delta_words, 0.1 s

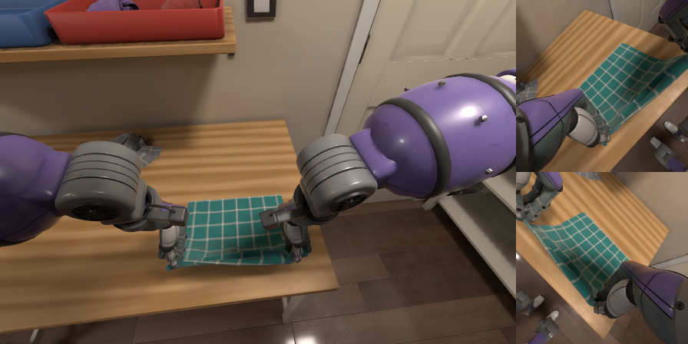R 70 403 151, 14 88 -45, -27 47 84, 0, tips 15 40 125, 22 48 125, 8 49 126, -12 44 120. L -155 404 145, -5 88 -47, -9 -47 -88, 0, tips 15 -38 125, 20 -52 126, 5 -46 123, -12 -47 122. Base. Head -6 49. Camera 1320, 0 75 66, 100 0 0

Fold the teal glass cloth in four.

R down 1 away 7 tipaway 0t503531486i497482492m497489495r501500500 L left 2 away 5t503468485i499521491m500504498 B500500500 E500499
